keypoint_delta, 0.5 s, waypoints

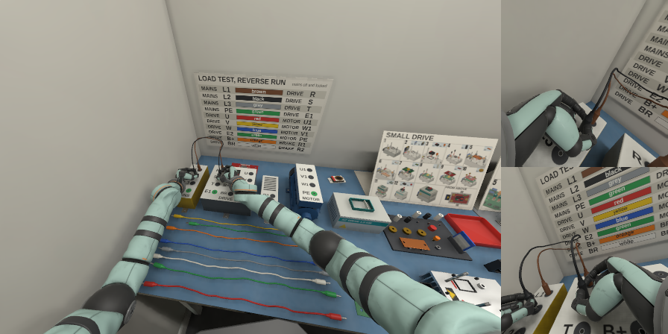R -130 496 521, -83 42 35, 35 -9 93, 2, tips 16 29 90, 15 48 91, 6 38 53. L -233 505 539, 63 37 68, 75 -7 -66, 3, tips 14 -27 90, 16 -45 93, 6 -38 53. Base. Head -7 36. Camera 602, 1 66 75, 100 -1 0

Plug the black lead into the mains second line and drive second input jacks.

R497507501506509502503510494t502522486i505479483m500501499 L502507500491511503498509497t504477486i505522480m500500500 B500500500
